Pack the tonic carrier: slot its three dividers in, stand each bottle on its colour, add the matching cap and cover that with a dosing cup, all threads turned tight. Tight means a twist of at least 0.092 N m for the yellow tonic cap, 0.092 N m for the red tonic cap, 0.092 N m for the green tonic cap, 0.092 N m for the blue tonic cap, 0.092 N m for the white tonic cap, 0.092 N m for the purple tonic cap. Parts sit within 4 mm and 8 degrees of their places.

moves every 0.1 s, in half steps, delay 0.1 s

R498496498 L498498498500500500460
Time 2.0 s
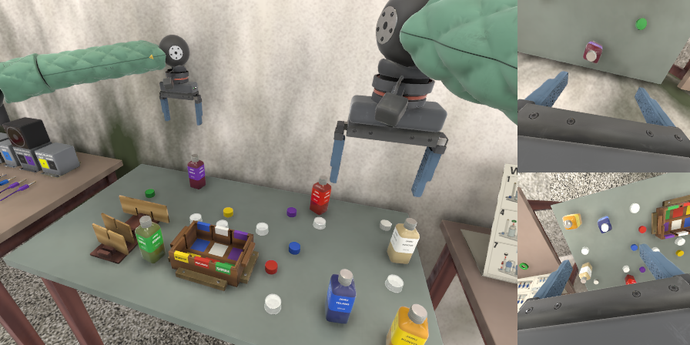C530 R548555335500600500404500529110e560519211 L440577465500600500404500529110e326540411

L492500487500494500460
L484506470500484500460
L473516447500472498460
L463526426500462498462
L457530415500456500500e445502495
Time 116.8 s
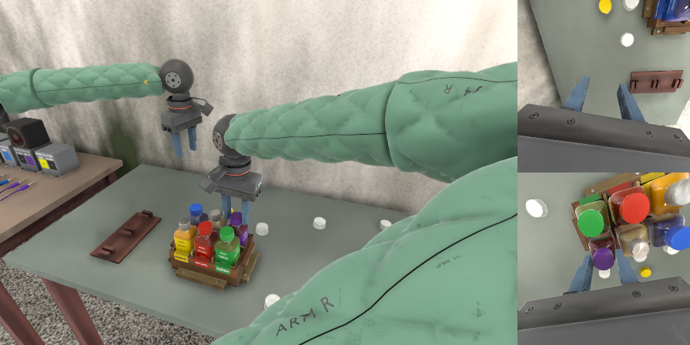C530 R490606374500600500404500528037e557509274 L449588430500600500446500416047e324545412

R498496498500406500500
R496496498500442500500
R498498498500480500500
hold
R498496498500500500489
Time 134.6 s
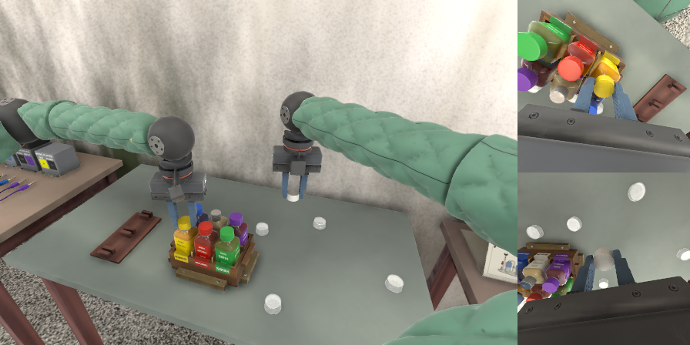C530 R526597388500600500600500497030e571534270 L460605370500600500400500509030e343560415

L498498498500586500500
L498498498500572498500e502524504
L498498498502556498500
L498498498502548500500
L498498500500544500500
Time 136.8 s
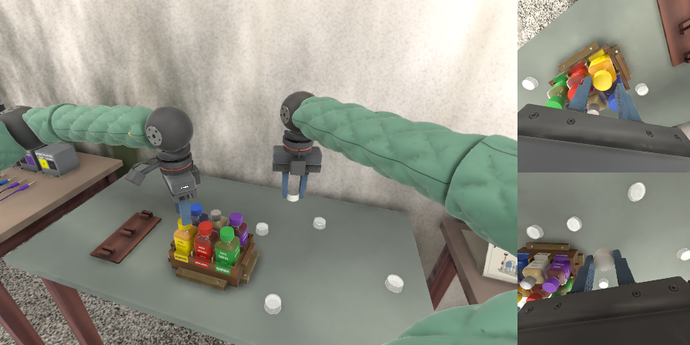C530 R526597388500600500600500497030e571534270 L460599371500600500449500586042e344564416

L458470572500430500500e443478499
L452486584500416500500e434486500
L449488591500410500500e431488498
R485494496500496500500 L448490589500412500500
R469492490500492500500 L448488589500410500500
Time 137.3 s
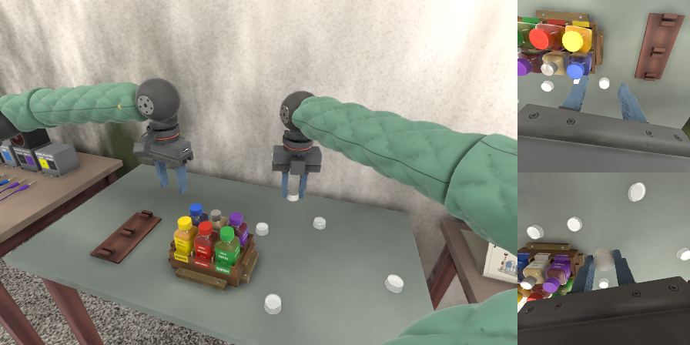C530 R525597388500600500600500497030e571534270 L449591390500600500408500538050e328557415

R442488485500488500500 L449488593500408500500
R421484481500482500500 L449488591500410500500e451488492
R409482479500478500500 L448490589500412500500
R407482479500478500500 L453490580502418500500
R405484479500478500500e483480538 L464492567502432500500
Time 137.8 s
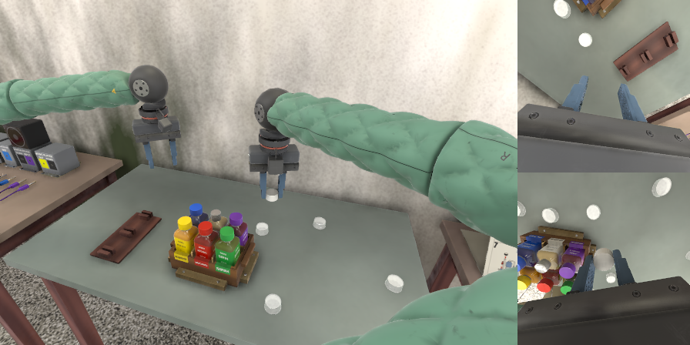C530 R509595384501600500599499510030e569530273 L436589415500600499410500456050e311553413

R403484478500478502500e481480541 L472492550500450500500
R407484477500478502500e477478543 L485494526500472500500
R415484478500480500500e475476543 L493496507
R429486482500484500500e479482539
R448488488500488502500
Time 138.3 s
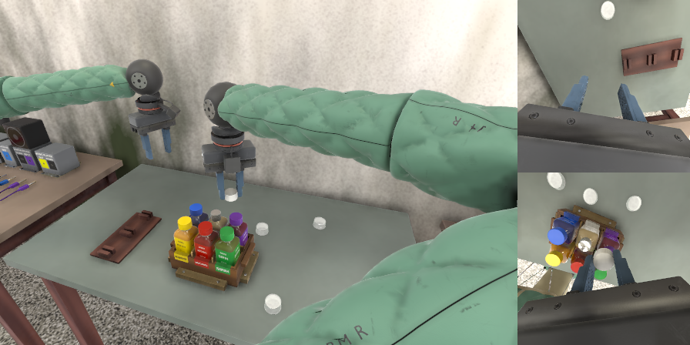C530 R485591379501600500595499530030e563523280 L430588426500600499434500425050e306552412

R469492494
R487496495498498500500
hold
hold
hold
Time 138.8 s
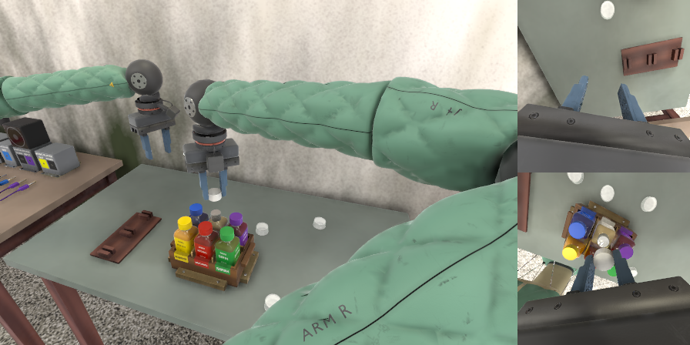C530 R478590377500600499594500535030e561521283 L430588426500600500434500425050e306552412

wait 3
R498498498
hold
hold
R496522502502500500500
R495546507
R495550507
R495542505
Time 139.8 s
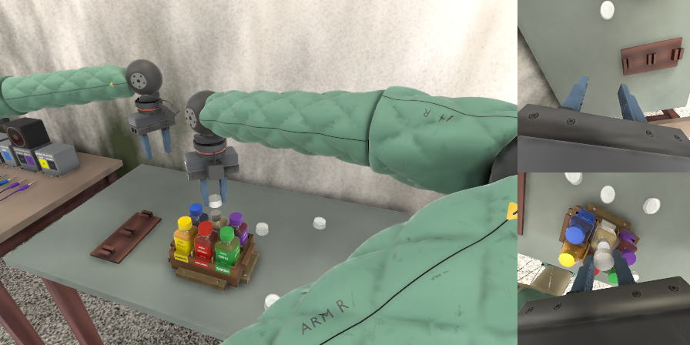C530 R478597378500600500594500535030e561522285 L430588426500600500434500425050e306552412

R496532500
R496522498
R498510498 L498496498
R498502498
hold
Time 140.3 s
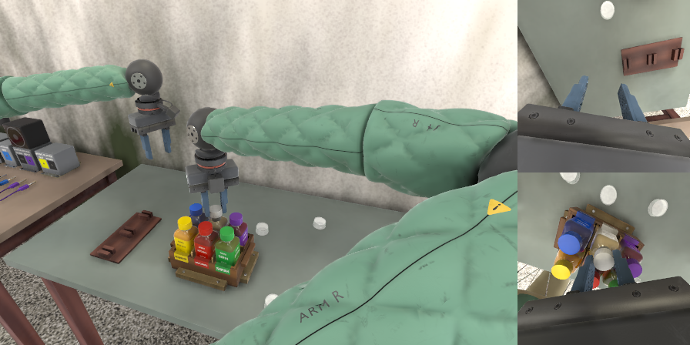C530 R477604379500600500594500535030e562524288 L430588426500600500434500425050e306552412

hold
R498502498
R498506498500506500500
R498506500500544500500e496500515
R498500500500584500500
R498500498500604500500
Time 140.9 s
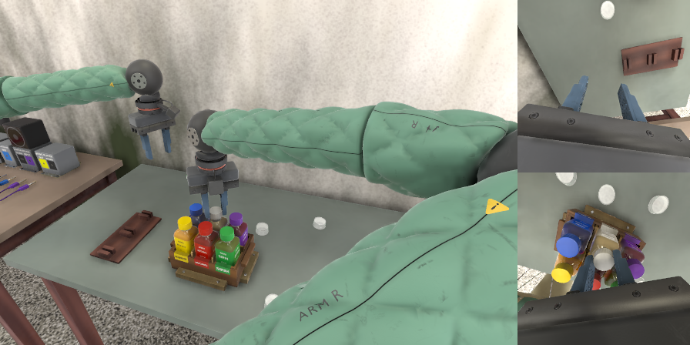C530 R477605379500600500597500523030e562524288 L430588426500600500434500425050e306552412

R498500498500606500500e483474506
R498500498500606500500
R498500498500606500500
R498500498500606500500
R498500498500608500500e477468507
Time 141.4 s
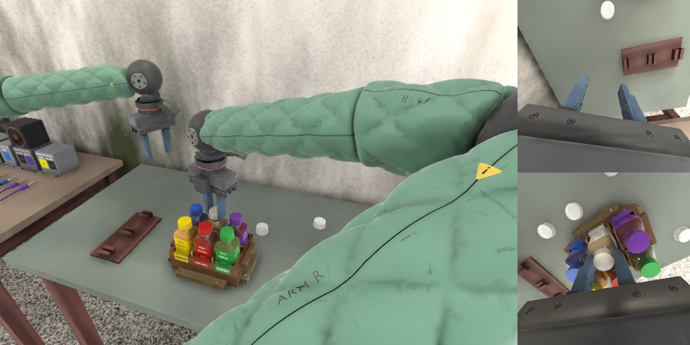C530 R477605379500600500575500433030e557515287 L430588426500600500434500425050e306552412

R498500498500604500500
R498500498502606500500
R498500498502608500500
R498500498500606500500
R498500500500604500500
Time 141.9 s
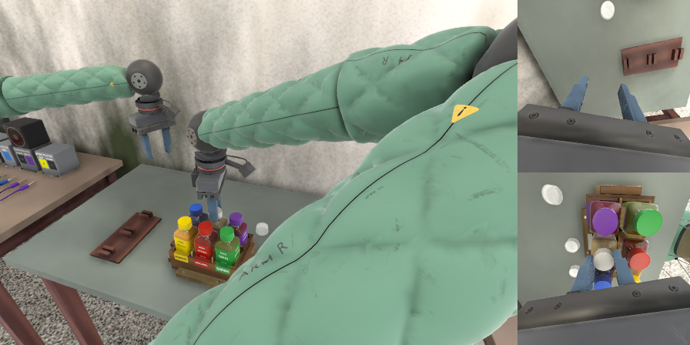C530 R477605378500600500484500401030e549503285 L430588426500600500434500425050e306552412

R498498500502606500500
R498498498502606500500
R498498498500604500500e453460514
R498498498500602500500e476482515
R498498498500598500500e500506516
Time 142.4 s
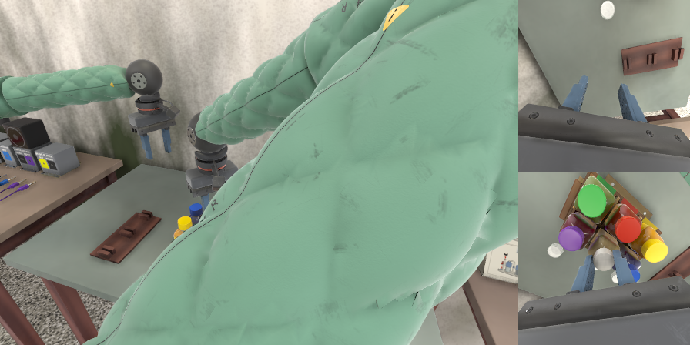C530 R477605379500600500409500458030e537490284 L430588426500600500434500425050e306552412

R500498498500594500500e496502517
R500498498500596500500e496504517
R498498498500596498500e500506516
R498498498500596500500e500506516
R498498498500596500500e504510518
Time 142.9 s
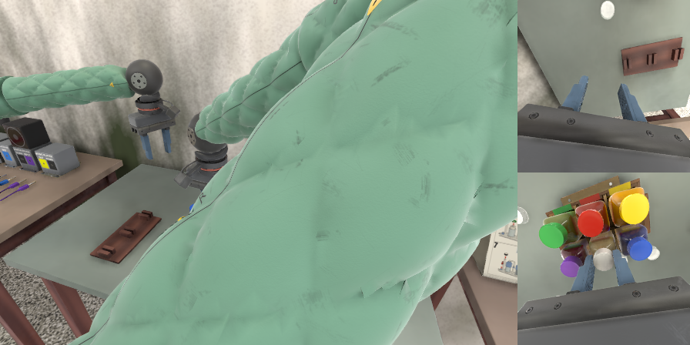C530 R477605379500600500411500545030e537490284 L430588426500600500434500425050e306552412

R498498498500598500500e496502517
R498498498502596500500e496502515
R498498498500598498500e502510518
R498498498500594500500e502510518
R498498500500596500500e502508516
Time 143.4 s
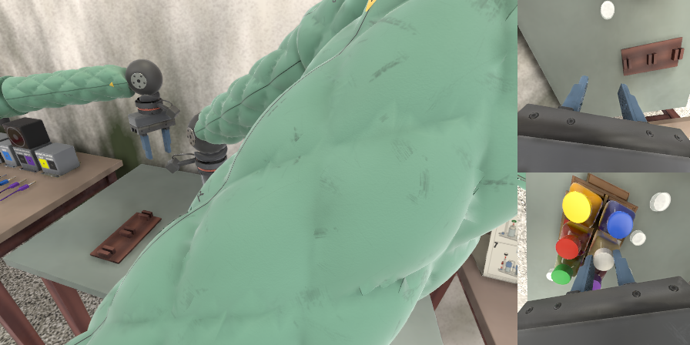C530 R477606379500600500480500598030e537490284 L430588426500600500434500425050e306552412

R498498498500594500510
R498498498500564500506e478486517
hold
R498496500502504500500
R500496498502498500500
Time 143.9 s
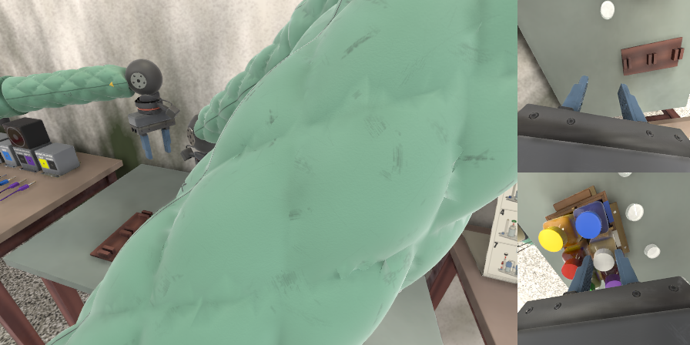C530 R477606379500600500542500591036e534487284 L430588426500600500434500425050e306552412

R500496498500466500500
R498498498500424500500
R498498500500402500500
R500498498500396500500
R500498498500394500500
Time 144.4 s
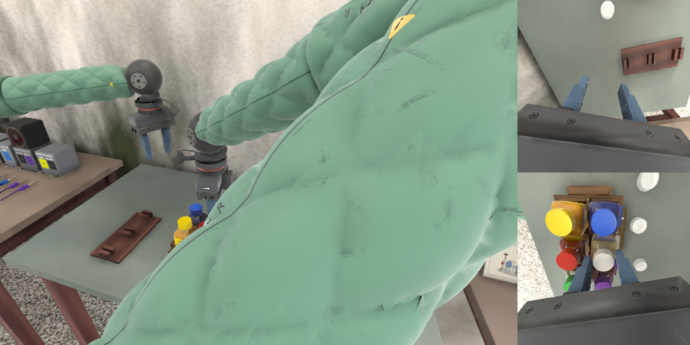C530 R477606379500600500498500600036e541494284 L430588426500600500434500425050e306552412

R498498498500394498500e543560521
R496496498500396498500
R496498498500396500500
R498498498500394500500
R500496498500396500500e528548517
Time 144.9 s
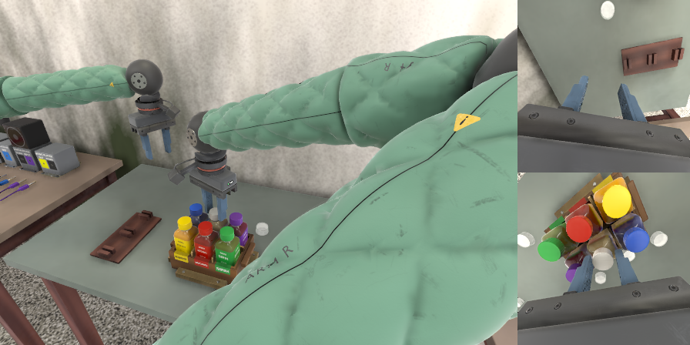C530 R477606379500600500416500554036e552507286 L430588426500600500434500425050e306552412

R498496498500394500500
R498498498500398500500e521544520
R496498498500430500500
R496498498500474500500
hold
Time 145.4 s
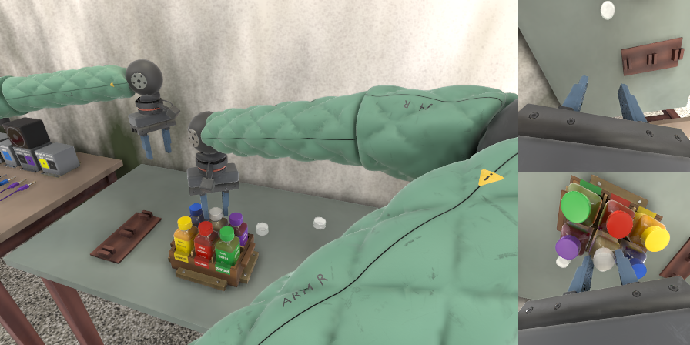C530 R477606379500600500405500470036e558517287 L430588426500600500434500425050e306552412

R498496498500500498489
hold
hold
hold
hold
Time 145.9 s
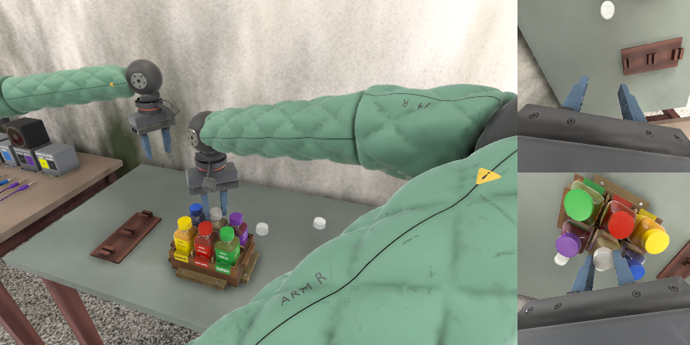C530 R477606379500600500405500468031e558517287 L430588426500600500434500425050e306552412

hold
R498498498500544500500
R498498498500588500500e483476508
R498498498500604500500
R498498498500604500500
R496498498500604500500e471464510
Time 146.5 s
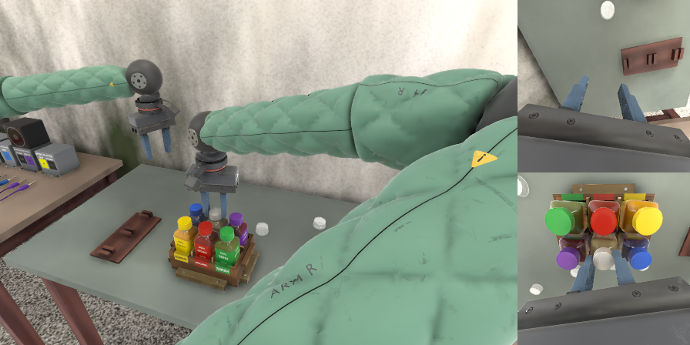C530 R477606379500600500402500518031e555512286 L430588426500600500434500425050e306552412

R498498498500606500500e475474511
R498498498500594500500e495500513
R498498498502582500500e510522515
R498498498500566500500e514530516
R498498498500552500500
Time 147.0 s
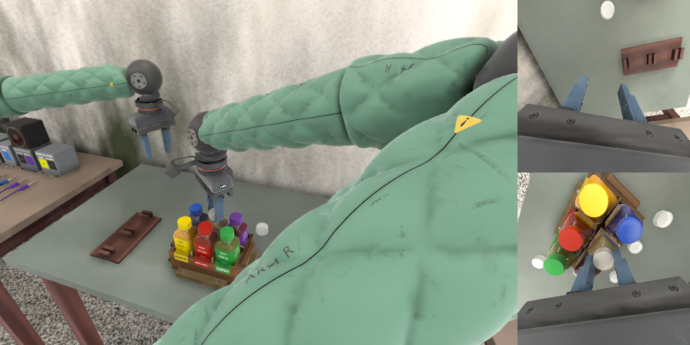C530 R477606379500600500453500588031e552507286 L430588426500600500434500425050e306552412

R496498498500544500500
R496498498502540500500e490490513
R496498500500532500500
R498498500500522500500
R498498500500514500500e503512512
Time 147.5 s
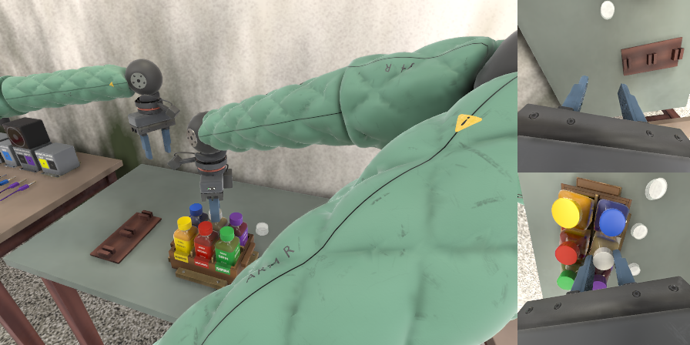C530 R477606379500600500492500600031e551506286 L430588426500600500434500425050e306552412

R498498498500496500500e500506514
Re496500515
hold
hold
R498498498500500500500
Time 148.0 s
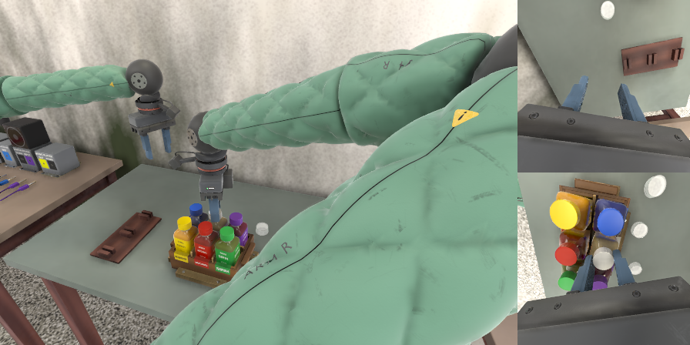C530 R477606379501600500493501600031e551506286 L430588426500600500434500425050e306552412

R498498498500500500510
R498498498500500500508
hold
hold
R498490498
R498470498
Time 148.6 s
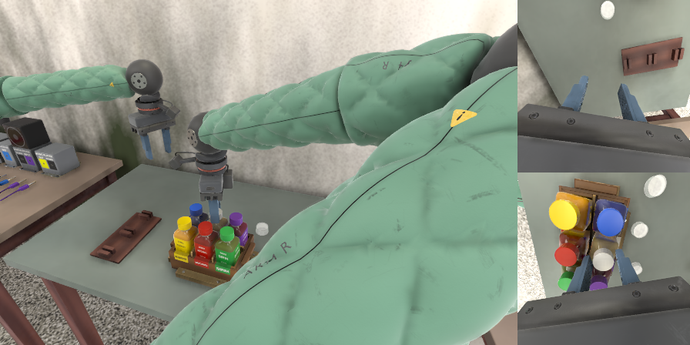C530 R477606379500600499493501600039e551506286 L430588426500600500434500425050e306552412

R502450500502498502511
R515438506502490502500
R534444512500482500500e515516490
R557474521500472498500
R574510527500466500500 L504500498500494500500
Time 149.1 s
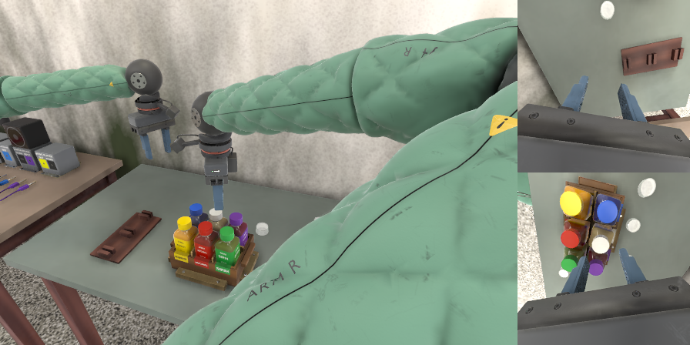C530 R481594380500600500486500599050e552506280 L430588426500600500434500425050e306552412

R582530530500462500500 L519508490500476500500
R588540532500458500500 L536520478500454500500
R588542532500458498500e530558516 L552536467500434500500
R590544531500458498500 L564550462500418500500
R588544532500458498500 L572560459500410500500
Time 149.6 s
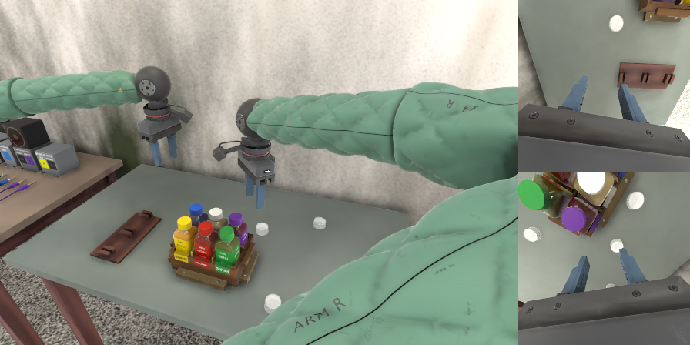C530 R504602389499600500452500588050e562519279 L437593422500600500460500408050e312552413

R585542532502458500500 L572560459500410500500e575504507
R587542534502456500500 L571562457500408500500
R588542532502458498500 L574560459500408498500
R586542532502458498500 L572558459500408498500
R586540532500458500500e513548527 L570560459500408500500
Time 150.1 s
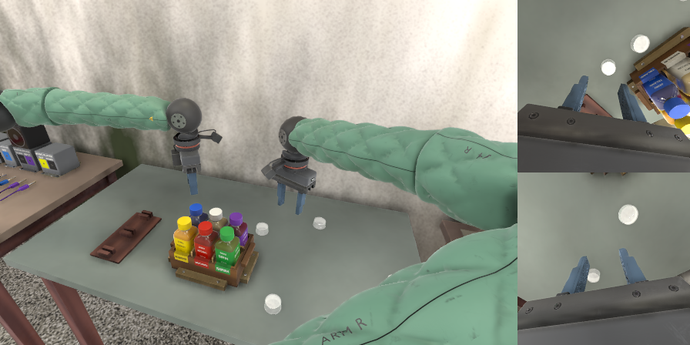C530 R528615398500600500422500563050e567531280 L458610411500600499541500409050e331552414

R584540530500460500500 L570558461502412500500
R576536527502464498500e498518532 L562552464502422500500
R553524522502472498500e488496534 L545536472500440498500
R532510514502482498500e489498529 L528520482500460498500
R515502504 L511508491500480500500
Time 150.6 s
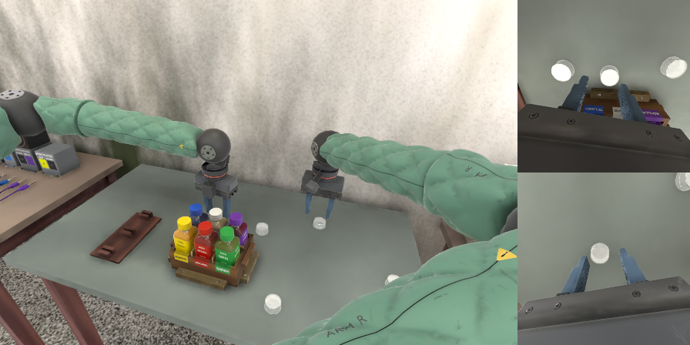C530 R549626406499600500405499533050e569537284 L475625402500600500592500461050e350554413

R504498500500498498500
hold
R496496500500500500500
hold
R498496498
R498494498 L498498500
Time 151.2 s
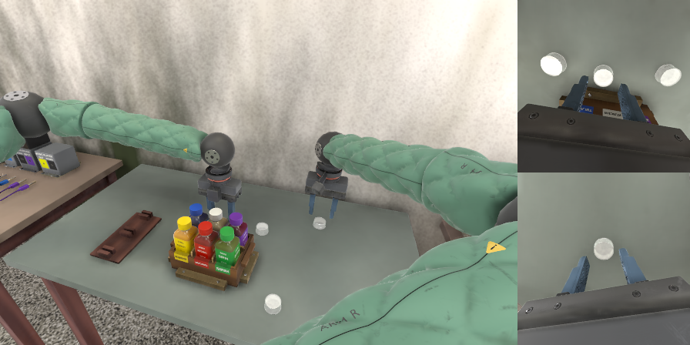C530 R551627407500600500404500529050e568537285 L477626401500600500595500469050e352554413

hold
R496496500
hold
hold
L498518498
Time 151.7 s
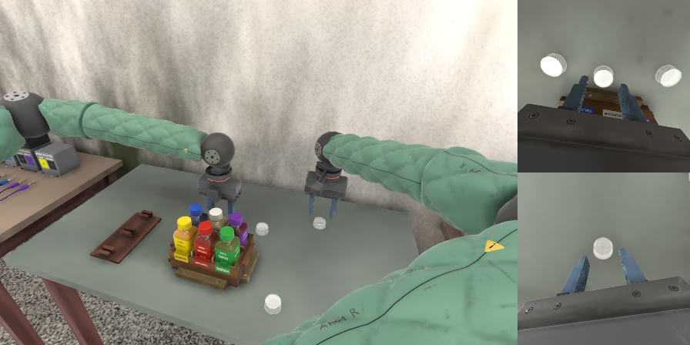C530 R551627407500600500404500529050e568537285 L477627402500600500595500469050e352554413

L498536498
R498496498 L496540498
L496528498e510520503
L498514498
L500500498500500498482
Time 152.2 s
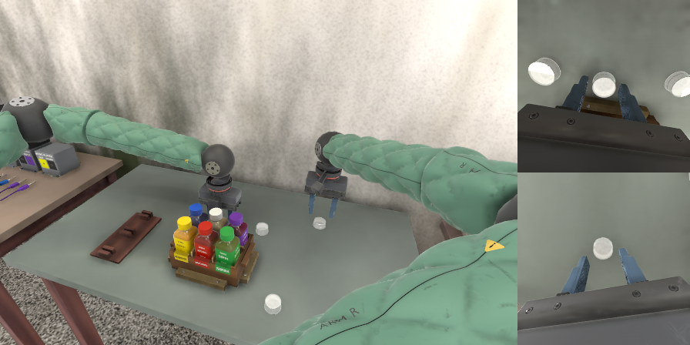C530 R551627407500600500404500529050e568537285 L477635402500600500595500469050e353558414

hold
hold
hold
L496494498
L496474498
L498448498
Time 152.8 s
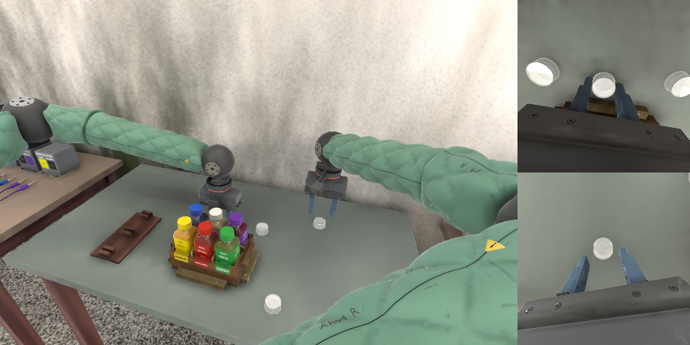C530 R551627407500600500404500529050e568536285 L477635401500600499595499469036e352558414

L495418495502506500500
L491400491502512500500
L486386484500522500500
L481390478498530500500
L474402469500544500500
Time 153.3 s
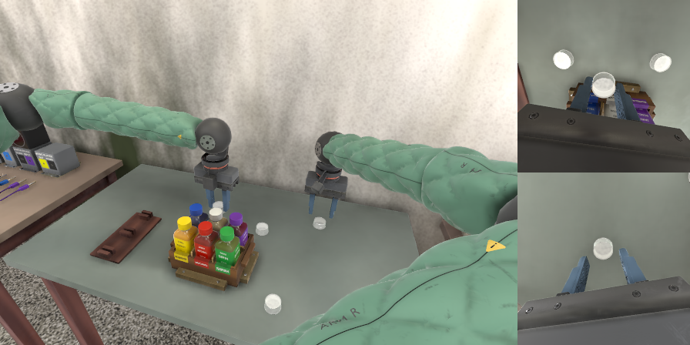C530 R551627407500600500404500529050e568536285 L475613400501600500592500460036e349548412

L467414458500560500500
L455430443500578502500e478488499
L450444438500588502500e476500503
L457458445500576500500e482506504
L467470460498556500500
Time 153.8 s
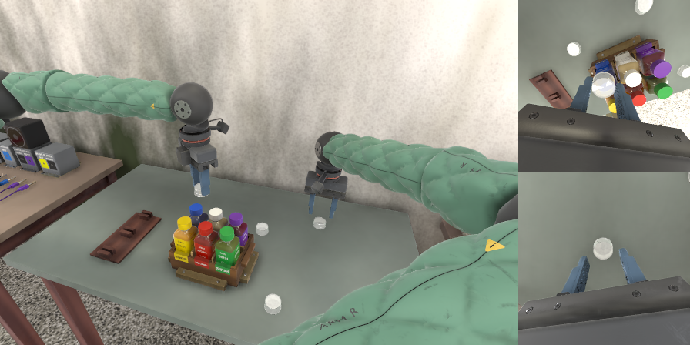C530 R551627407500600500404500529050e568536285 L466593388500600501553500415036e342541411

L481482478498530500500
L493494493500510500500
hold
hold
L498516498505500487500
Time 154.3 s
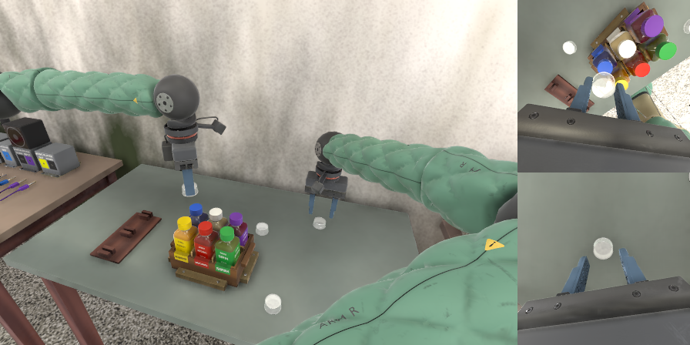C530 R551627407500600500404500529050e568536285 L462589382500600500529500404036e339541411

L498532498507500475500
L496538498508500469500
L498534498508500469500
L502526498507500475500
L502520498504500483500
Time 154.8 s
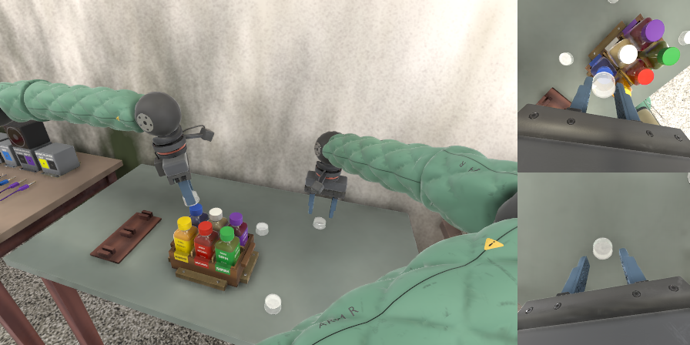C530 R551626407500600500404500529050e568536285 L462597382520598506529500404036e330548413

L504510498
L504504500
L504498502
L504498502500500504500
L502500500496500517500
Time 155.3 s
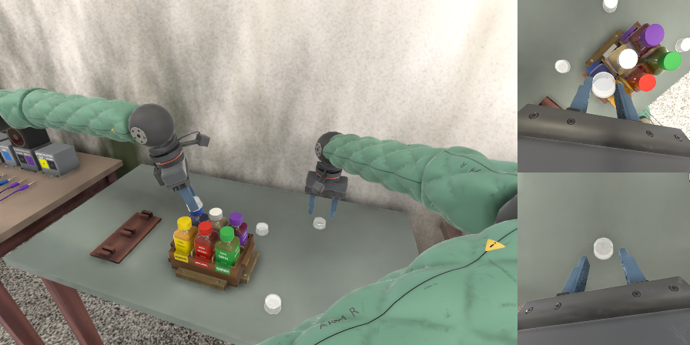C530 R551627407500600500404500529050e568536285 L464600383527596508529500404036e328552414

L500500498491500529500
L500502500490500533500
L498502498490500533510
L498500498494500521504
hold
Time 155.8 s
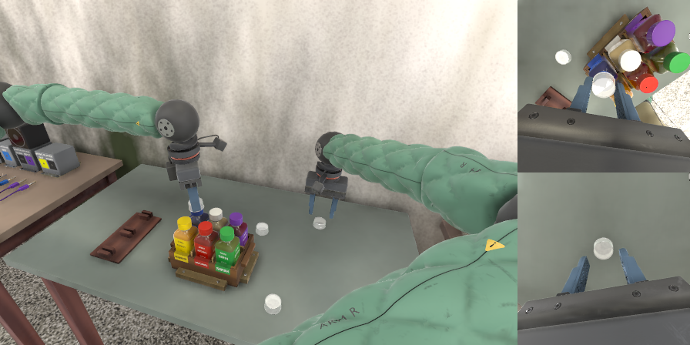C530 R551627407500600500404500529050e568536285 L464601383504600501529500404042e340548413

hold
L496492498
L498478498
L498466498e505486495
L498472498
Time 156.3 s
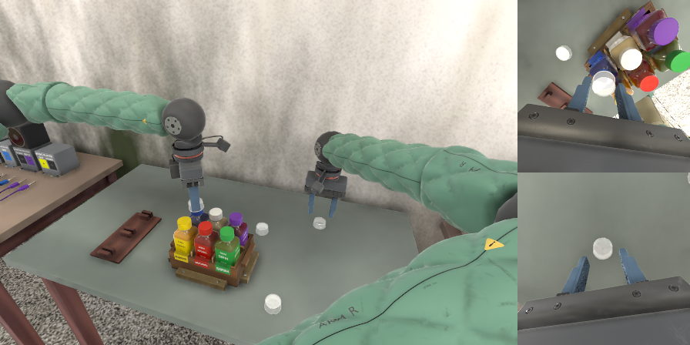C530 R551627407500600500404500529050e568536285 L464599383500600500529500404040e341547412

L498486498
L498494500
hold
L498496498500500500478
hold
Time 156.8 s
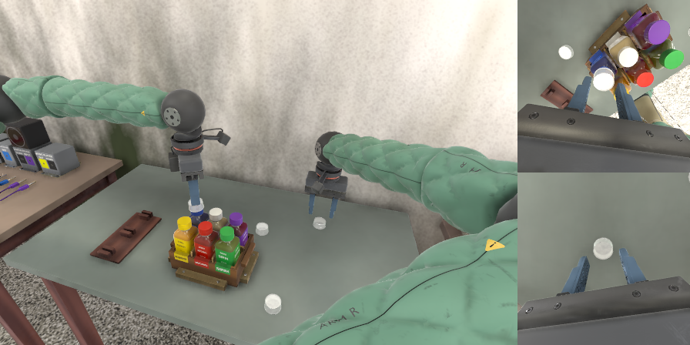C530 R551627407500600500404500529050e568536285 L464596383500600500529500404040e341544412

hold
hold
L496502498
L496510498
L498512498
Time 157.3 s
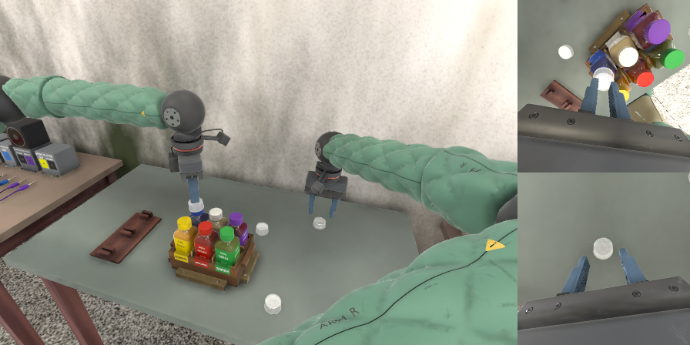C530 R551627407500600500404500529050e568536285 L464596383500600500529500404018e341544412

L498510500
L498506498
L498502498
hold
hold
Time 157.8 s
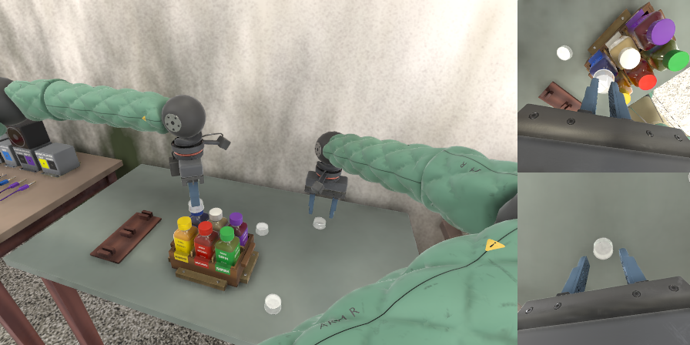C530 R551627407500600500404500529050e568536285 L464599383500600500529500404018e341546412

hold
R498516496 L496510498
R498536496 L496520498
R500540496 L498522498
R500528498 L498516498
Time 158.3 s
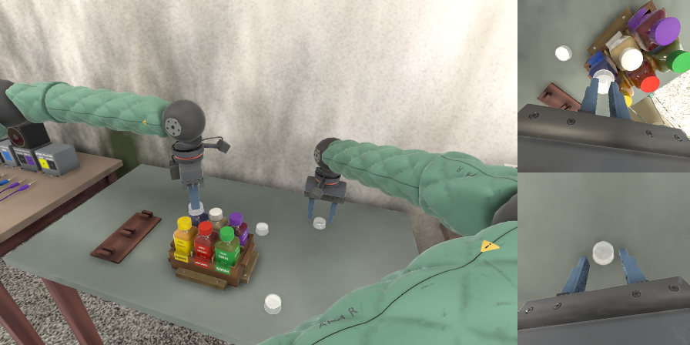C530 R551632407500600500404500529050e569538286 L464601383500600500529500404018e341547413

R498512498 L498508498
R498500498500500500482 L498506498500500500532
L498488498
L496466502500502500500
L487448522500514500500
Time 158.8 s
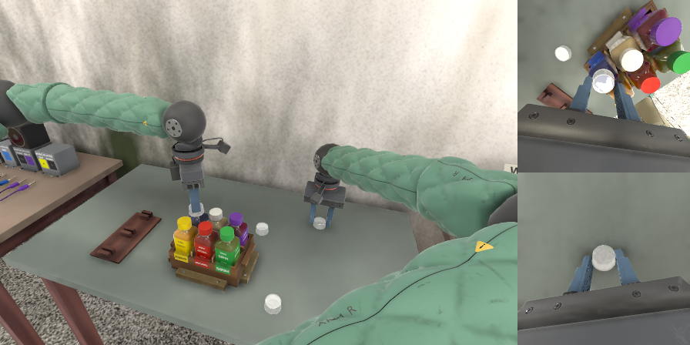C530 R551635406500600500404500529037e569539287 L464601383500600500529500404048e342547413

L473444544500528500500
L460462567500542500500
L450480585500554500500
L449490593500558500500
R498492498 L449490593500558500500
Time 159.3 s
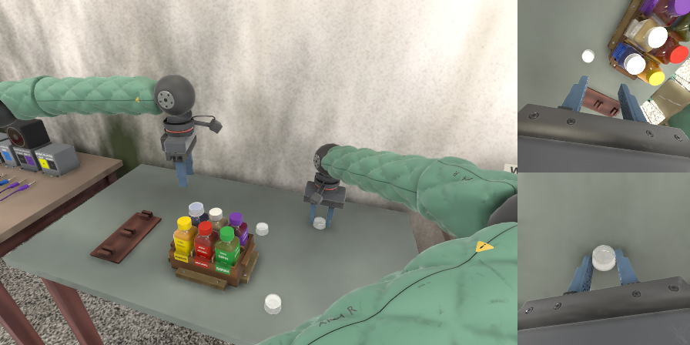C530 R551635406500600500404500529037e569539287 L455591400500600500493500400050e332548413

R496474497 L449488591502558500500e458526505
R489452493 L449488591502560500500e460522503
R467440478 L450488587500556500500
R443440461 L452488584500552500500
R425442451 L462492565502542500500
